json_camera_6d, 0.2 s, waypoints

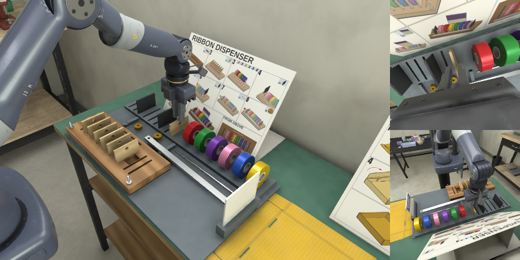R -52 -49 957, -1 79 61, 69 44 -57, 16. Base. Camera 637, 1 -79 -61
{"arm": {"position": [-0.052, -0.049, 0.957], "rotation": [0.722, -0.416, 0.553, 0.692, 0.443, -0.570], "gripper": 0.016}, "base": [0.000, 0.000, 0.000]}

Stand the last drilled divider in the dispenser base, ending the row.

{"arm": {"position": [-0.053, -0.033, 0.968], "rotation": [0.722, -0.415, 0.554, 0.692, 0.443, -0.570], "gripper": 0.016}, "base": [0.000, 0.000, 0.000]}
